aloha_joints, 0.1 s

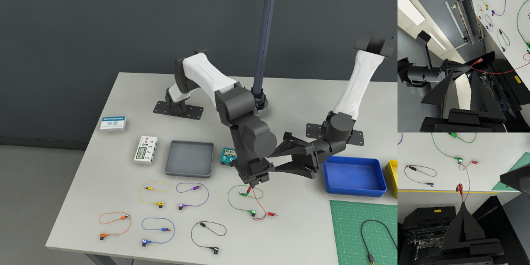R joints 42 39 42 69 92 10, 431 41 179, 40 32 -86, -53 84 7, 0. L joints 16 -16 159 -53 55 53, 349 85 176, 63 -78 1, 48 37 -80, 40. Camera 848 53 919, -59 -21 -78, -25 97 -6
[0.279, -0.277, 2.767, -0.930, 0.954, 0.926, 0.54, 0.737, 0.674, 0.730, 1.201, 1.601, 0.183, 0.00]

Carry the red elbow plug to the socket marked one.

[0.478, -0.386, 2.772, -0.781, 1.207, 0.779, 0.54, 0.738, 0.671, 0.739, 1.277, 1.606, 0.223, 0.00]
